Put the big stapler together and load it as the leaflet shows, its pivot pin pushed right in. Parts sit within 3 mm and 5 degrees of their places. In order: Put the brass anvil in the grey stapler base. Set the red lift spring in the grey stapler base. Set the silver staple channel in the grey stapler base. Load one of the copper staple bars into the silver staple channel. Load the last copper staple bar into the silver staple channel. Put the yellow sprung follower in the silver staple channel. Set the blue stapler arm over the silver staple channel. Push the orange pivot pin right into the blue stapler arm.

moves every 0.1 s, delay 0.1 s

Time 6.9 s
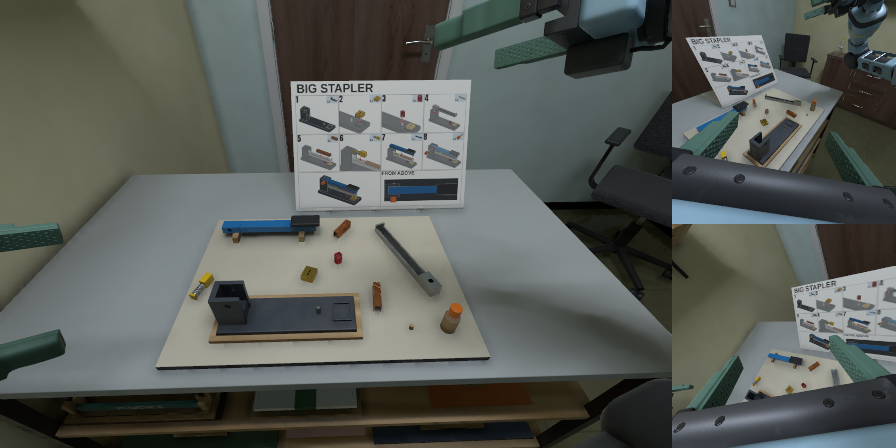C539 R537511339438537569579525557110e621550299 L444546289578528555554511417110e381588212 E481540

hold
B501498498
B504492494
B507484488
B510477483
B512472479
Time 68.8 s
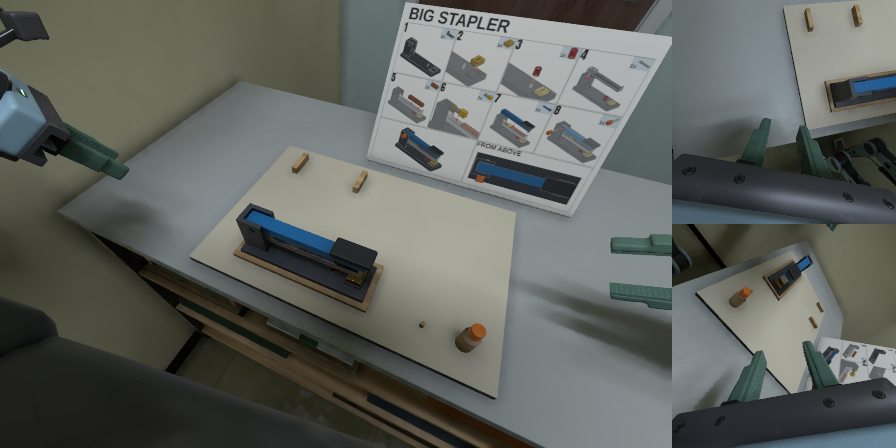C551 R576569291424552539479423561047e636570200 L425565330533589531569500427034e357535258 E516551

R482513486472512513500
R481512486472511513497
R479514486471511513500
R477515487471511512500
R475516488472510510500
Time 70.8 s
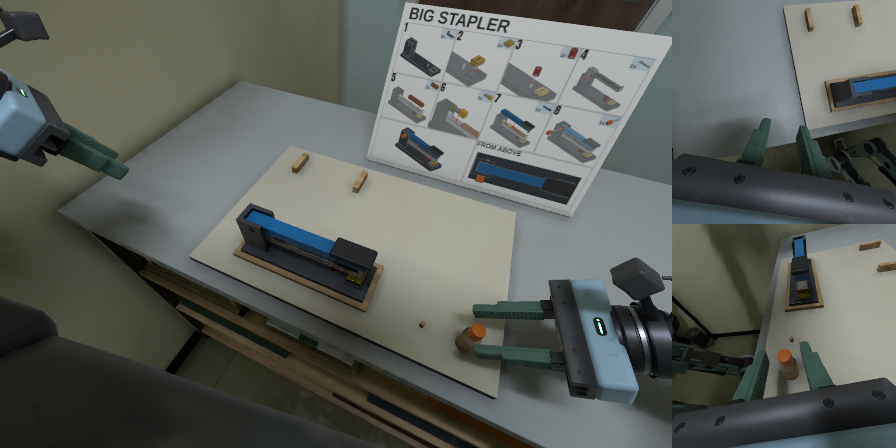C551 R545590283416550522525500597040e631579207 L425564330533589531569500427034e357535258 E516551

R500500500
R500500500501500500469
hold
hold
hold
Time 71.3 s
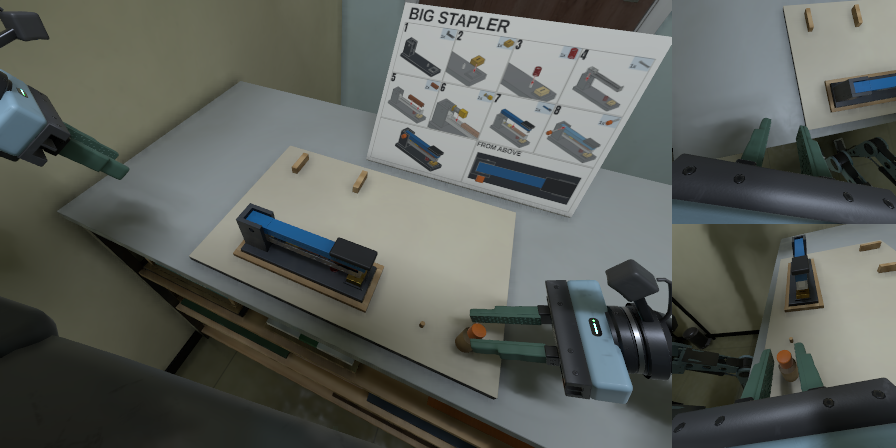C551 R545590283416550523525499597017e631580207 L425565330533589531569500427034e357535258 E516551

hold
hold
R500492500
R500483500
R500476500
R499470500501499499500
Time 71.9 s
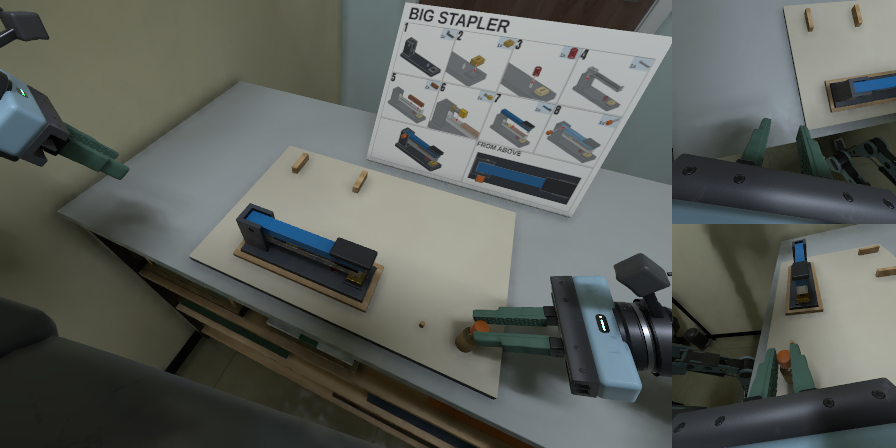C551 R545585283416550523526499597016e632578209 L425564330533589531569500427034e357535258 E516551

R494464501503499497500
R486463502506498495500
R470476504511496491500
R456492507515495488500
R450501509518494486500
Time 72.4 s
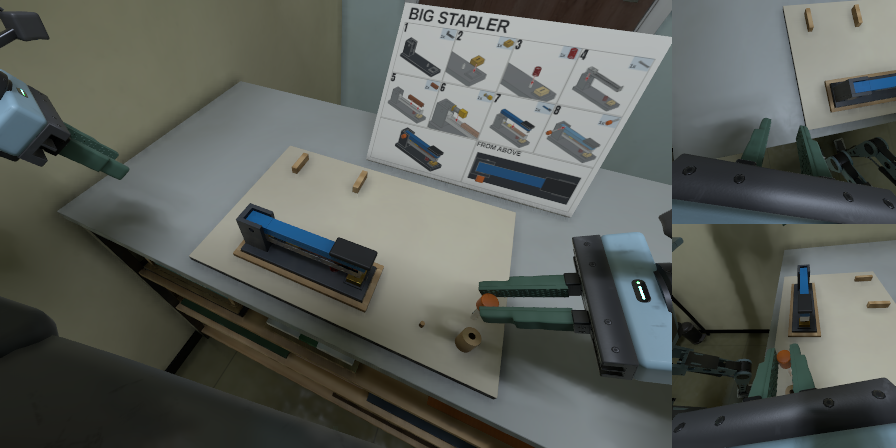C550 R535569284421556526520484597016e628576228 L425564330533589531569500428034e357535258 E516551

R450506509519494484500
R451508510520494483500
R451508510522493482500
R451509508523492481500
R451511506523492481500
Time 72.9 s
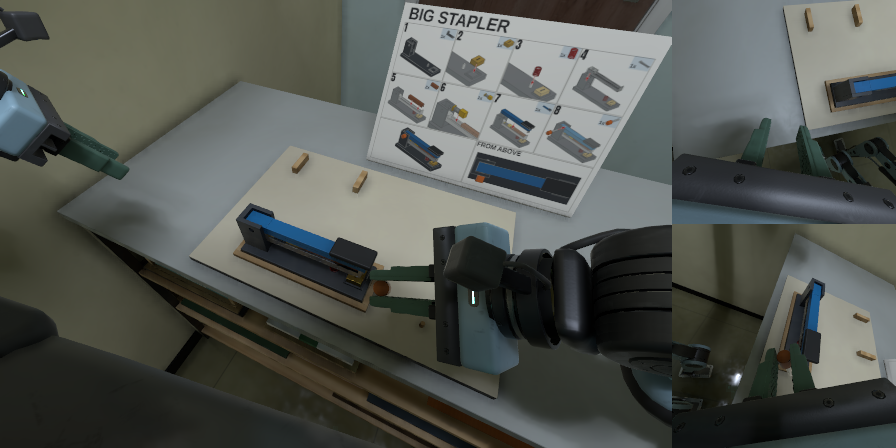C551 R508573290437566540496445584016e605576259 L425564330533589531569500428034e357535258 E516551

R451511507523492481500
R451511509523493481500e444484536
R451512510523493481500e445481531
R451512511521493482500e445482524
R452511511519494484500e447483517
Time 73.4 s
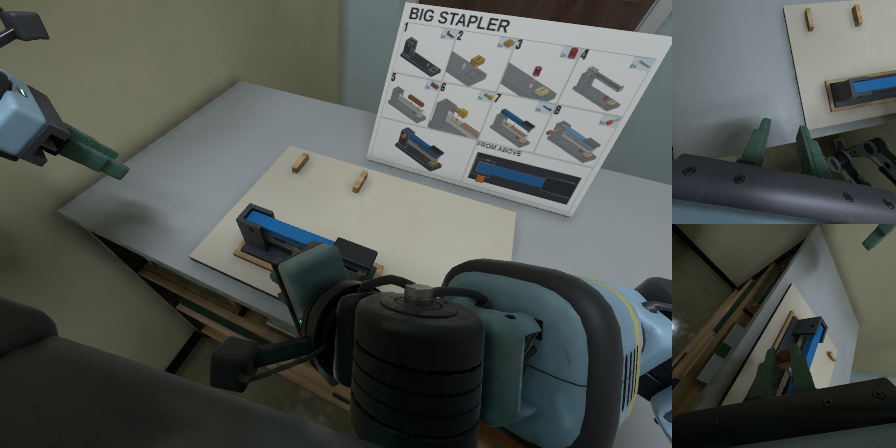C551 R480579294454564562462423551016e574567277 L425564330533589531569500428034e357535258 E516551

R455511513517494486500e452485511
R465513517513495489500e465490506
R476514520509497492500e479494503
R490512520505498496500e493499500
R501510517e505501499
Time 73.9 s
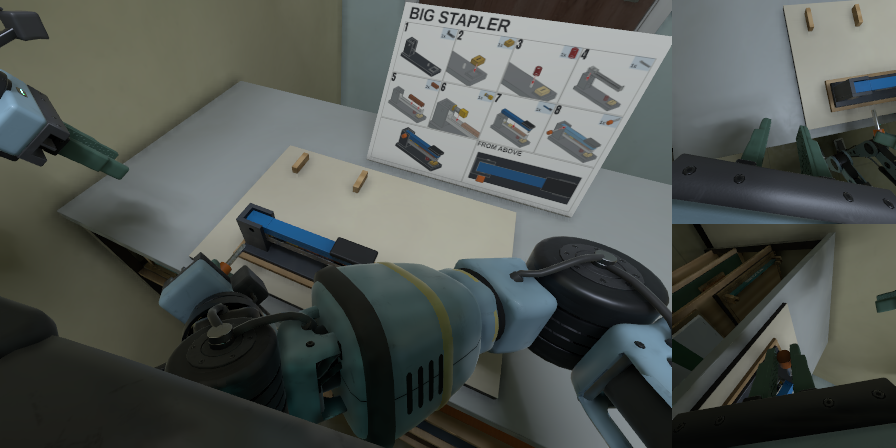C551 R461585303461555574442423527016e557562280 L425564330533589531569500427034e357535258 E516551

R504506510
hold
hold
hold
R501500502
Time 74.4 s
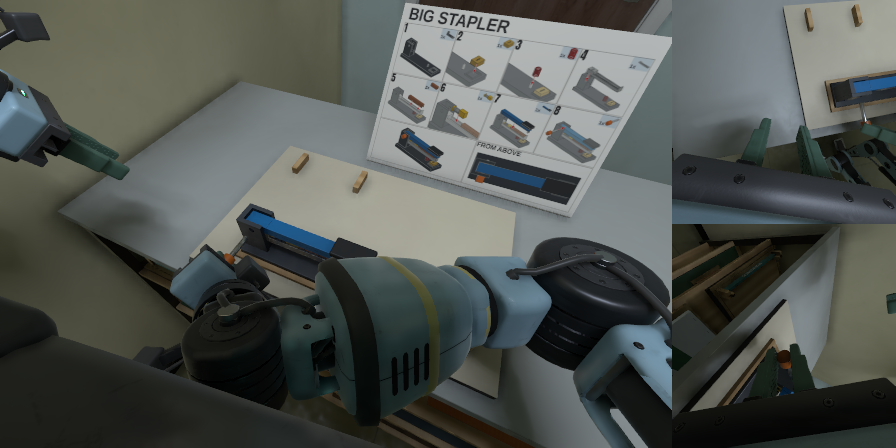C551 R462587306461555573441423526016e559563280 L425565330533589531569500427034e357535258 E516551

R502500504
R502500505
R502499505501500500500
R502499504
R502500504
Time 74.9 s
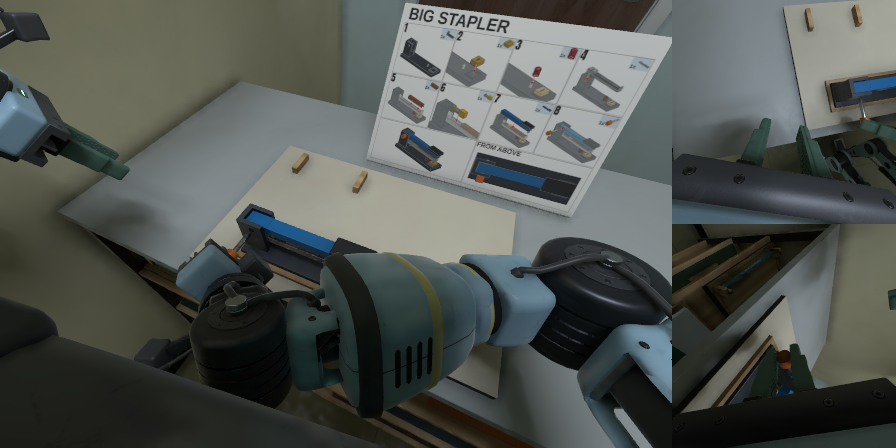C551 R463587308461555574441423526016e560563280 L425565330533589531569500427034e357535258 E516551

R502500504
R502500504
R502500504
R503500505
R503500506
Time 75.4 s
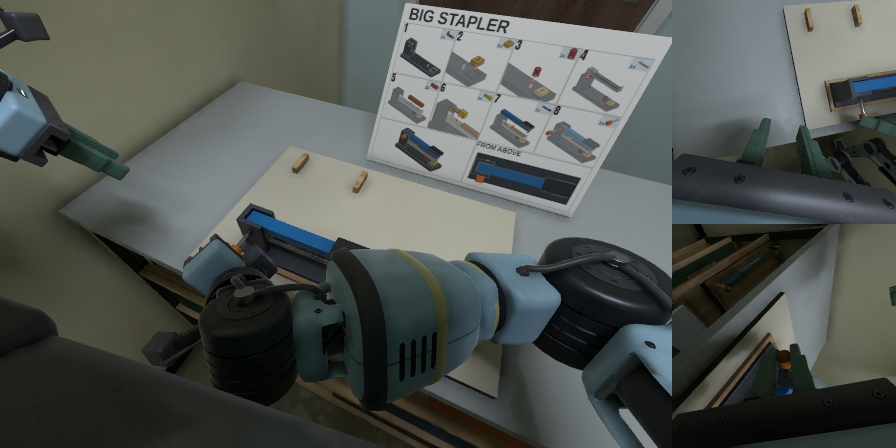C550 R464587310460555574441423525016e562563280 L425565330533589531569500427034e357535258 E516551

R503500507
R504500508
R504501508
R504501508
R504501508e503495502
